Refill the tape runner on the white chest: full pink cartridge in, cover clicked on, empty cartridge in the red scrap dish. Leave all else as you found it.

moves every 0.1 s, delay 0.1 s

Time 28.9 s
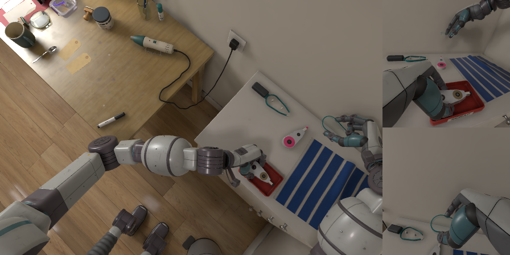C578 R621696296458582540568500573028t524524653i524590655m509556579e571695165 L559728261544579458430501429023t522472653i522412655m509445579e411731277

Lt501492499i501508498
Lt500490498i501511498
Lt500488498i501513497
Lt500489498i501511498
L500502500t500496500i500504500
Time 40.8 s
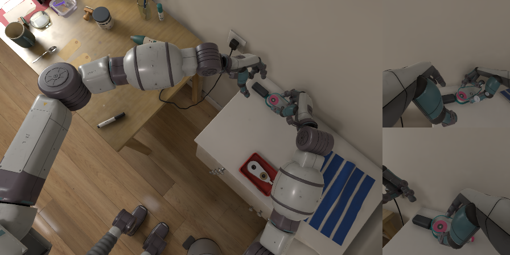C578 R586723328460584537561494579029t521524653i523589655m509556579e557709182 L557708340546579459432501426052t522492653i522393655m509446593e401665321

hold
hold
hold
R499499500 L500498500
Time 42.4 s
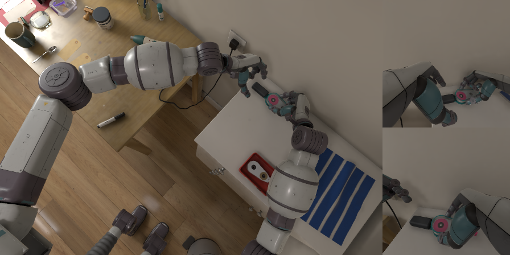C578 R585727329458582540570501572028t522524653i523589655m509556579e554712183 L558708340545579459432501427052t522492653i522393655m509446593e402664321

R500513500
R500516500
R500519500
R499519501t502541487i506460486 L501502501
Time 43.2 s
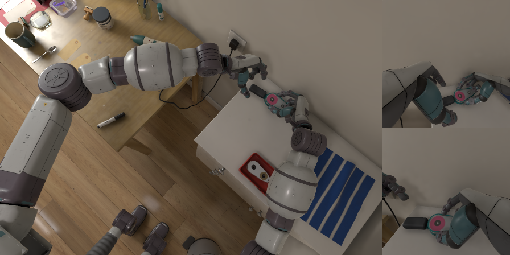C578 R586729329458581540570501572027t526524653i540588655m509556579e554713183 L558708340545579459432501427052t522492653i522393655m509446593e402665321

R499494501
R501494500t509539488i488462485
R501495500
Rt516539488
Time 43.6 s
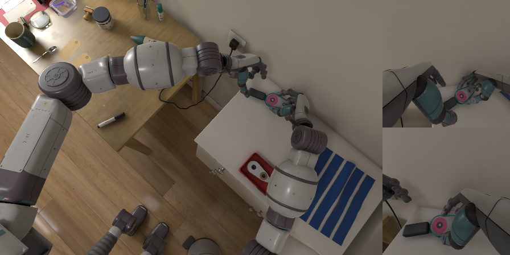C578 R585727330458582540570501572027t515525652i529589655m509556579e554712183 L558708340545579459432501427052t522492653i522393655m509446593e402664321

Rt510541488
R499499500
Rt501541487i507460486
hold
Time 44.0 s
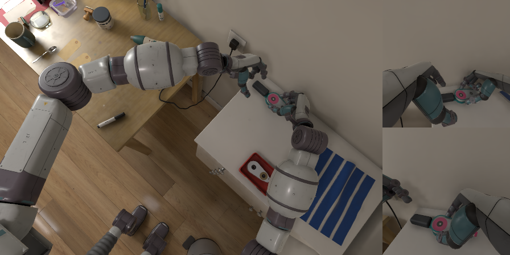C578 R585727330458582540570501572028t526524653i522589655m509556579e554712183 L558708340545579459432501427052t522492653i522393655m509446593e402664321

Rt500541487i507460485
hold
Rt500541487
hold
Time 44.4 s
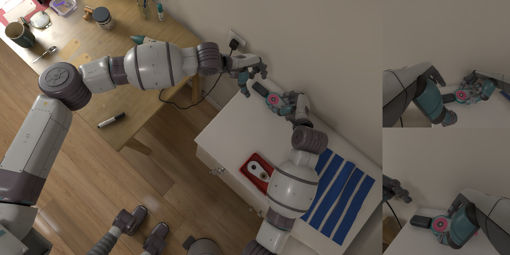C578 R585727329458582540570501572028t523524653i522589655m509556579e554712183 L558708340545579459432501427052t522492653i522393655m509446593e402664321

Rt500541487i507459485
hold
hold
hold
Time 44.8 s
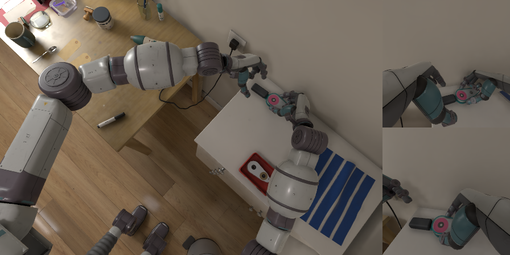C578 R585727329458582540570501572028t517524653i522589655m509556579e554712183 L558708340545579459432501427052t522492653i522393655m509446593e402664321

Rt504540488
hold
hold
hold
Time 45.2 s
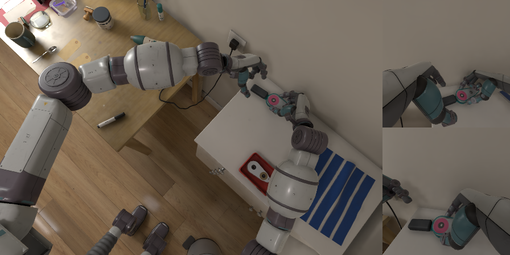C578 R585727330458582540570501572028t515524652i523589655m509556579e554712183 L558708340545579459432501427052t522492653i522393655m509446593e402664321

hold
hold
R500503500t504527494i504472492
R500506500t501506499i501493499
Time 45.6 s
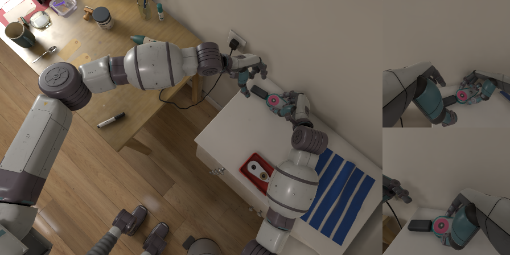C578 R585727329458582540570501572028t514524652i523589655m509556579e554712183 L558708340545579459432501427052t522492653i522393655m509446593e402664321

Rt501500500i499500500
R500503500t500499500i499501500
R500502500
R500499500t499499500i500499500
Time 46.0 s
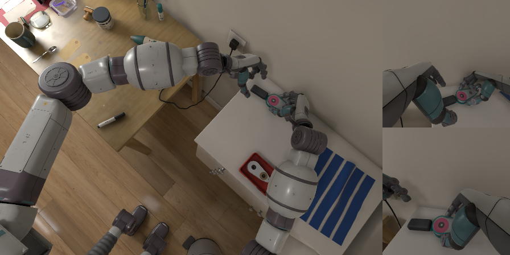C578 R585728329458582540570501572031t514522652i523592655m509556579e554712183 L558708340545579459432501427052t522492653i522393655m509446593e402664321

R500492499t500497500i500502500
R502485498t503493500i499506499m500499505
R507478494t506492500i499511499m500498509
R511474487t506492501i499512500m500498509
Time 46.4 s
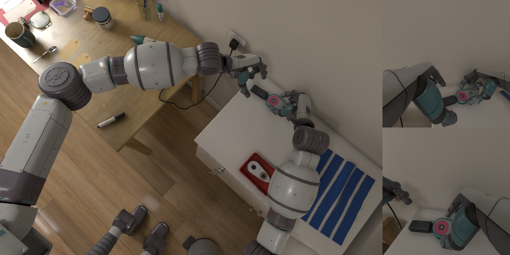C578 R586724329458582540570501572037t515518652i522595655m509555581e555712183 L558708340545579459432501427052t522492653i522393655m509446593e402664321

R508467477t504492501i500511500m500499508e515490483
R502462469t502493500i500507500m500500506
R498459465t501496500i500503500
R497462466
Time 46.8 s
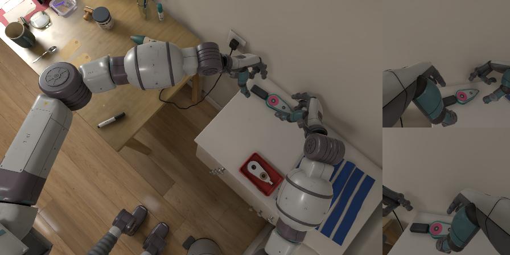C578 R588711319459582540570500571052t521509653i522608655m509554591e560708177 L558708340545579459432501427052t522492653i522393655m509446593e402664321

R498475478
hold
hold
hold
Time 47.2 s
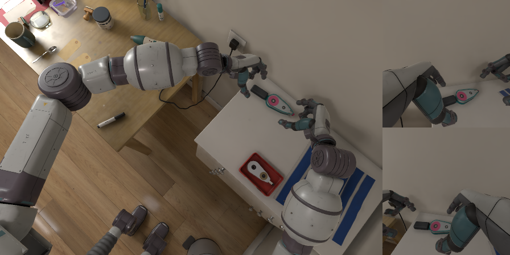C578 R588702311459582540570500572053t521508653i522608655m509554592e563706170 L558708340545579459432501427052t522492653i522393655m509446593e402664321

hold
hold
hold
R501500499
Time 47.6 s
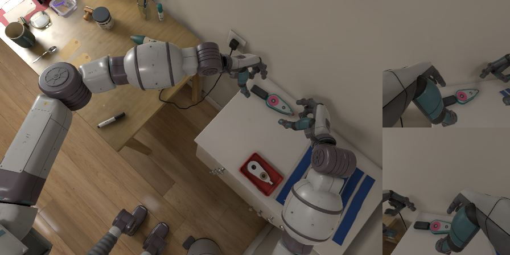C578 R588702312458582540570501572053t521508653i522608655m509554592e563706170 L558708340545579459432501427052t522492653i522393655m509446593e402664321

hold
hold
hold
hold
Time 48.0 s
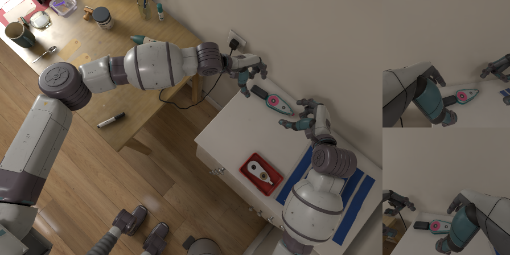C578 R588702311458582540570501572053t521508653i522608655m509554592e563706170 L558708340545579459432501427052t522492653i522393655m509446593e402664321

hold
hold
hold
hold
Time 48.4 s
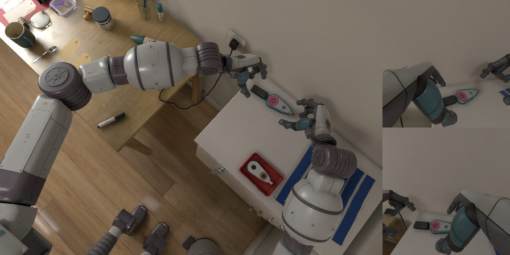C578 R588702311458582540570501572053t521508653i522608655m509554592e563706170 L558708340545579459432501427052t522492653i522393655m509446593e402664321

hold
hold
hold
hold
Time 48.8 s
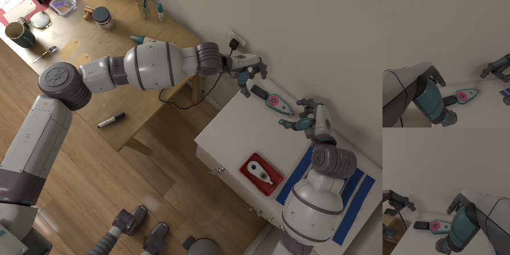C578 R588702311458582540570501572053t521508653i522608655m509554592e563706170 L558708340545579459432501427052t522492653i522393655m509446593e402664321

done
